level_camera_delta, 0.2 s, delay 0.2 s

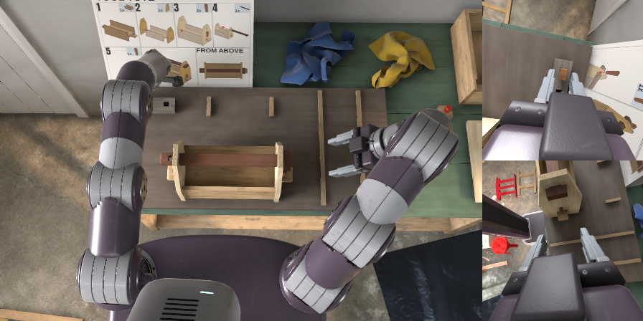R 215 1174 359, -63 77 1, 2 0 100, 68. L -312 1318 575, -42 91 1, 1 0 100, 31. Base. Camera 2192, -1 96 29, 100 1 0

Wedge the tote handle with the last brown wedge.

R500500500 L501500500500500500469 B500500500
